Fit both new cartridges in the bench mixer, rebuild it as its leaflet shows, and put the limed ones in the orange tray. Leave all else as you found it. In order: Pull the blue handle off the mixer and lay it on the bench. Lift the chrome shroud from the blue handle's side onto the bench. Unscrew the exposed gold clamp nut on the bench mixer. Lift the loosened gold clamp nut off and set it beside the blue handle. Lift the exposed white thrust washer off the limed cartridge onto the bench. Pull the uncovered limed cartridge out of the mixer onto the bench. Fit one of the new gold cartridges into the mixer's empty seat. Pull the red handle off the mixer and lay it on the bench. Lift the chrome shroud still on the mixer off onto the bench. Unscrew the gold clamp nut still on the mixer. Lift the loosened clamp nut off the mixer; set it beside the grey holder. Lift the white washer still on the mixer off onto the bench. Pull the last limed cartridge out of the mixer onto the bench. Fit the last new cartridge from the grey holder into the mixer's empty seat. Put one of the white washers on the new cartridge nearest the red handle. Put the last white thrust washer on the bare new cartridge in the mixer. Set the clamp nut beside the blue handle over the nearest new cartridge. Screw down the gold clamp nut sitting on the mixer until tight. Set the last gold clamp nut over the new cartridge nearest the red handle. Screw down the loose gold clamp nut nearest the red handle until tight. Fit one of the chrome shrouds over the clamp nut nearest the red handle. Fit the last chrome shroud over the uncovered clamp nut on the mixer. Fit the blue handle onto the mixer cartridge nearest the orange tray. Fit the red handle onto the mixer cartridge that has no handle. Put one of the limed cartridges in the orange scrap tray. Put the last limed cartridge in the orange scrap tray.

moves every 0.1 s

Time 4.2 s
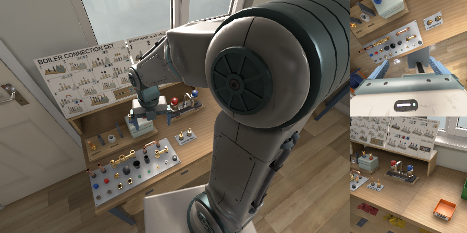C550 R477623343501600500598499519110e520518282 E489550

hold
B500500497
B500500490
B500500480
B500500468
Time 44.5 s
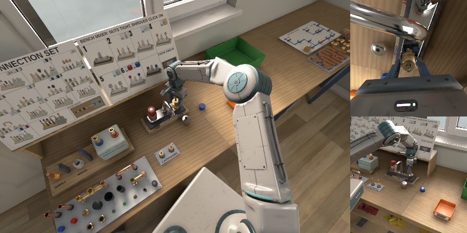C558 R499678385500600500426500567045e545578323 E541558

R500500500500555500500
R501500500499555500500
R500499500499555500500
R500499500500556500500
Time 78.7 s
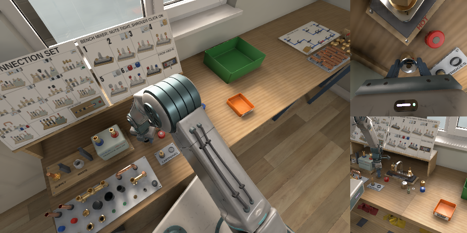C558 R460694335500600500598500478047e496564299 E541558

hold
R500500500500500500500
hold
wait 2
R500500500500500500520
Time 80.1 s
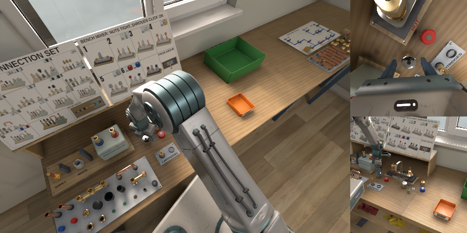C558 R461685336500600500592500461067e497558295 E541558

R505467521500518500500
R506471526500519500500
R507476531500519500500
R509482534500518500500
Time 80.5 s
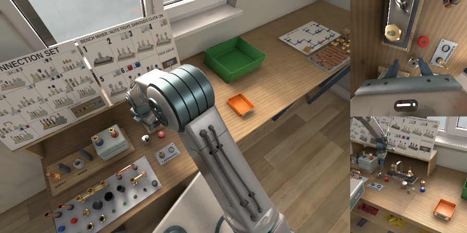C558 R463673346500600500579500439053e500555294 E541558

R510491537500518500500
R509500536500518500500
R508509531500518500500
R506514523500515500500
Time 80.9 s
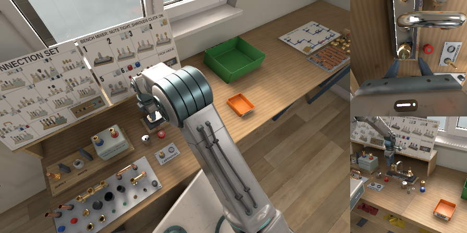C558 R466671359500600500563499422053e501561300 E541558

R504516513500509500500
R502514507
R501512502
R500510501
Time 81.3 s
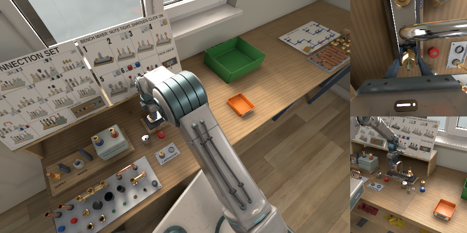C558 R468677365501600499554499416053e500566303 E541558

hold
hold
hold
hold
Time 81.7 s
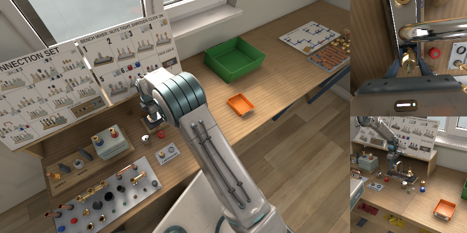C558 R468679365500600499554499416053e500567304 E541558

R500500500500500500460
R500500500500500500460
R500500500500500500460
R500499501501500501490
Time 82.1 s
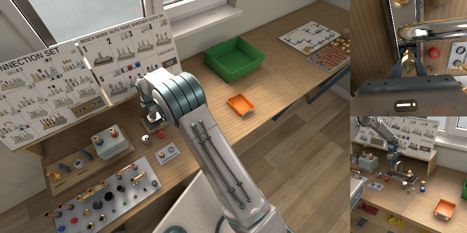C558 R468680365501600499554499416033e500567304 E541558

R500499501501491501490
R500499501501470500490
R500500501501452500500
R500500500501444500500
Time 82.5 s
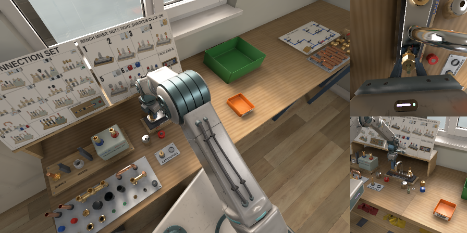C558 R468680365501600500581499441033e503567305 E541558

R500500500500442500500
R500500500500442501500
R500500500500442501500
R500500500500442501500
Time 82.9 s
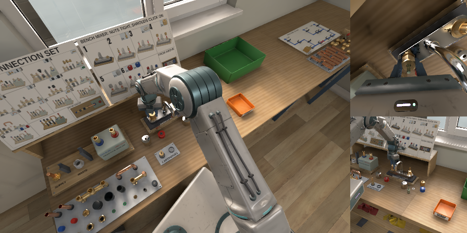C558 R468679365501600500598499518033e510567309 E541558

R500500500500442501500
R500500500500442500500
R500500500500442500500
R500500499500442501500
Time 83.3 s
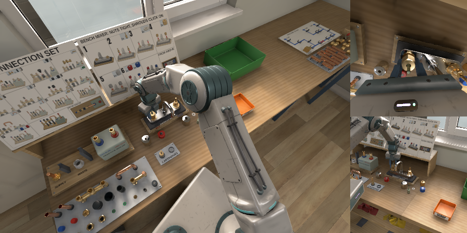C558 R468679365501600500553500585033e516569313 E541558

R500500500500442501500
R500500500500442501500
R500501500500442501500
R500501500500442501500
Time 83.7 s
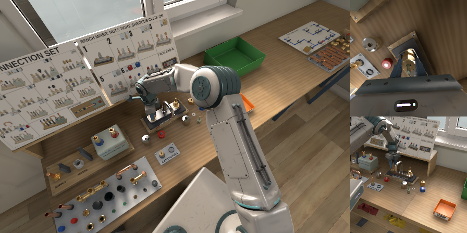C558 R468679365501600500474500597033e522572317 E541558

R500501500500442501500
R500501500500442501500
R500501500500450501500
R500501500500471501500
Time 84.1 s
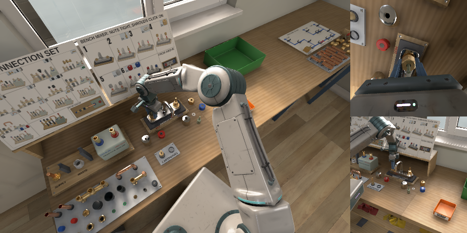C558 R468679365501600500414501550033e528575320 E541558

hold
hold
R500501500500500501512
hold
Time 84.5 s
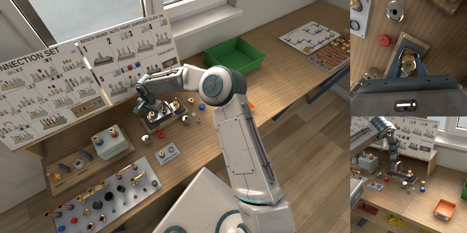C558 R468679365501600500409501542045e528576320 E541558

R500500499500502500500
R499499499500519500500
R499499499500541500500
R500500500500555500500
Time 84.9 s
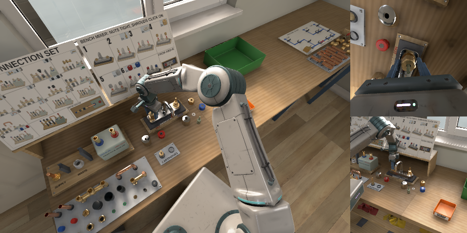C558 R468679365500600500424500565045e527574319 E541558

R501500500500559500500
R501499500499560500500
R500499500499559500500
R500500500500559500500
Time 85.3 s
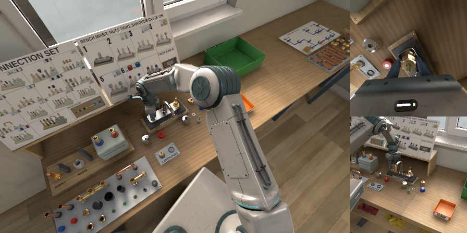C558 R468679365500600499497501600045e521571316 E541558

R500500500500559500500
R500500500500559500500
R500499500500559500500
R500499500500559500500
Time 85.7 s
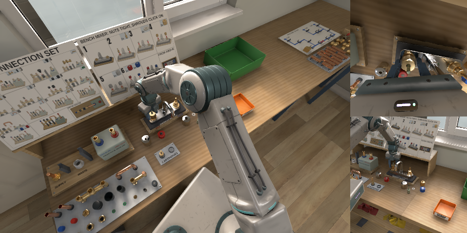C558 R468679365500600500573500569045e514568312 E541558

R501500500499559500500
R501500500499559500500
R500500500500559500500
R500499500500559500500
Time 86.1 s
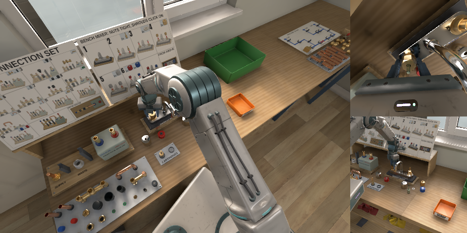C558 R468679364500600500600500492045e507567308 E541558

R500499500500559500500
R501500501500559500500
R500500500500559500500
R500500500500559500500
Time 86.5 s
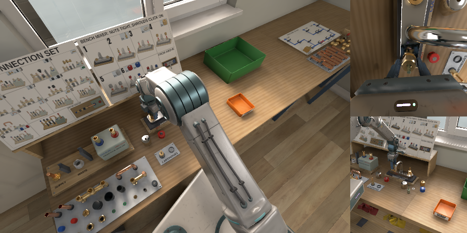C558 R468679365500600500569500427045e500567304 E541558

R500499500500557500500
R500500500500540500500
R500500499500518500500
hold
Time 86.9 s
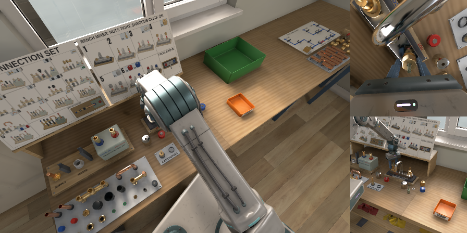C558 R468679365500600500508500400045e496568301 E541558

R501500500500499500460
R500499500500499500460
R500499500500500500466
R500499501
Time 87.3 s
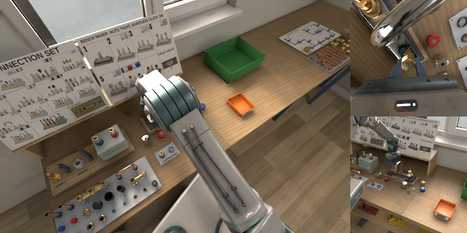C558 R468679364500600499508499400033e496568301 E541558

R500499501501498500500
R500499501501481500500
R500499501501459500500
R500499501501445500500
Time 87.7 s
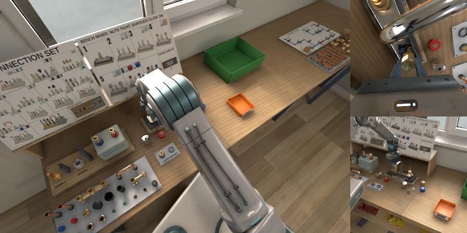C558 R468679364500600499534499406033e498567302 E541558

R500499501500441500500
R500499501500440500500
R500499500500440500500
R500500500500441500500
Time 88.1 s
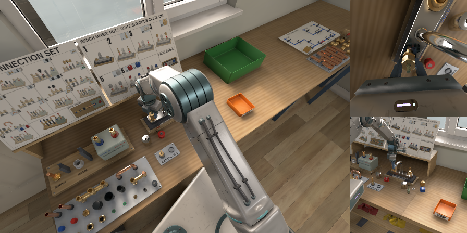C558 R468679364501600500593499463033e504567306 E541558

R500500500500441501500
R500500500500441501500
R500500500500441501500
R500500500500441500500
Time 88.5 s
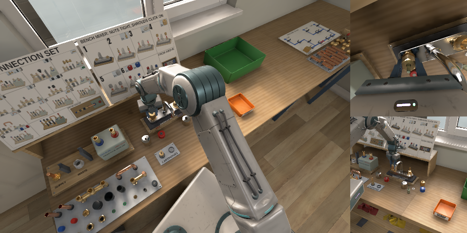C558 R468679365501600500590500544033e511567310 E541558

R500500500500441500500
R500500500500441500500
R500500500500441501500
R500500500500440501500
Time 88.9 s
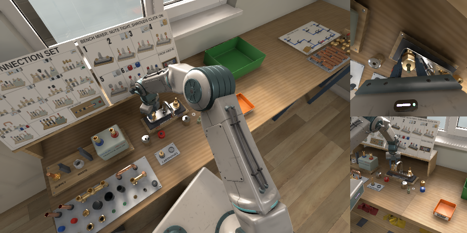C558 R468679365501600500528500596033e518569314 E541558

R500500499500440501500
R500500499500441501500
R500500499500441501500
R500501499500441501500
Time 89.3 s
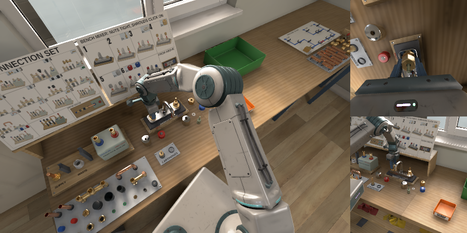C558 R468679365501600500447500585033e524573318 E541558

R500501499500442501500
R500501499500460501500
R500501499500482500500
hold
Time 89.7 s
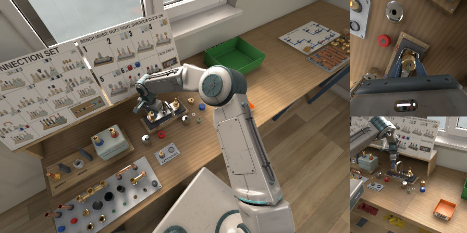C558 R468679365501600500410501543033e528575320 E541558

hold
R500501499500500501512
hold
R500500500
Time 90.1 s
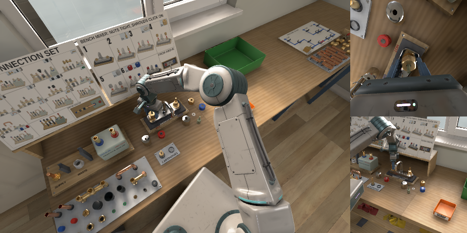C558 R468679365500600500409500542045e529575320 E541558

R500499500
R500499500500502500500
R500499500500519499500
R500500500500541499500
